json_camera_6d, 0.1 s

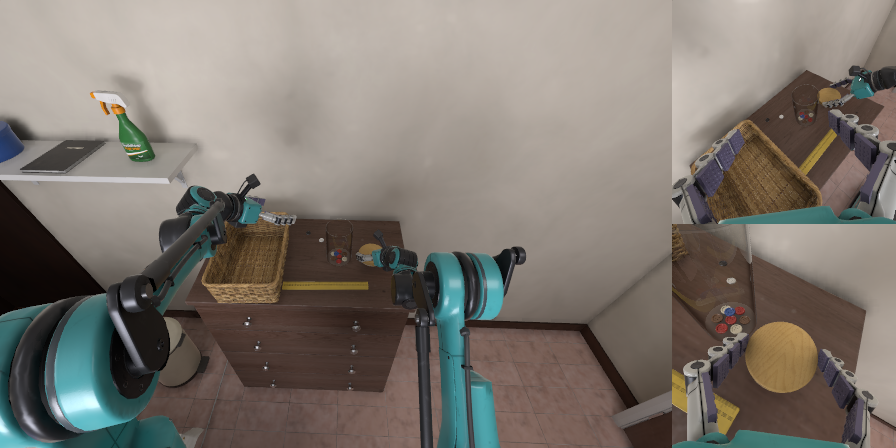R 136 107 1072, -23 0 97, 95 -21 22, 98. L -166 -40 827, 50 0 87, 79 42 -45, 116. Camera 872, 0 -73 -68
{"right": {"position": [0.136, 0.107, 1.072], "rotation": [-0.202, -0.979, -0.042, 0.953, -0.206, 0.222], "gripper": 0.098}, "left": {"position": [-0.166, -0.040, 0.827], "rotation": [0.360, -0.910, -0.207, 0.791, 0.415, -0.450], "gripper": 0.116}}

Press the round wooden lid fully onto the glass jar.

{"right": {"position": [0.142, 0.056, 1.022], "rotation": [-0.218, -0.974, -0.054, 0.945, -0.225, 0.238], "gripper": 0.084}, "left": {"position": [-0.166, -0.039, 0.827], "rotation": [0.360, -0.910, -0.207, 0.791, 0.415, -0.449], "gripper": 0.116}}
